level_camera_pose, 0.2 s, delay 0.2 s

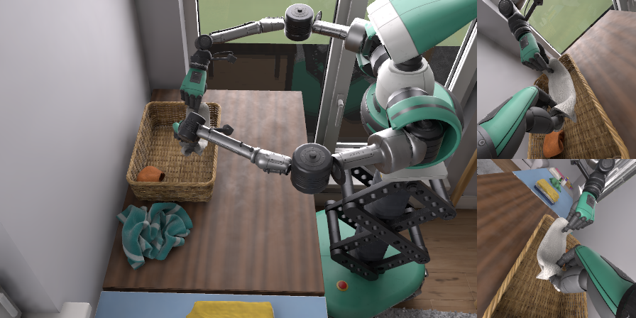R -142 979 1169, -13 99 -4, -16 -6 -99, 0, tips 17 43 124, 17 64 126, 7 45 63, -10 43 56, -22 42 51. L -148 976 981, -15 99 4, 12 6 -99, 0, tips 17 -44 124, 18 -63 125, 6 -45 63, -10 -43 56, -22 -42 51. Base. Camera 1141, 0 72 69, 100 0 0
R465745542487599496484494401000t500500500i500500500m500500500r500500500l500500500 L463744495485599504512506401000t500500500i500500500m500500500r500500500l500500500 B500500500

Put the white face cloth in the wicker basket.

R464762543485599496483493402000t502527486i502472488m500499500 L462762495485599504512505401000t502473486i503528487l501501500
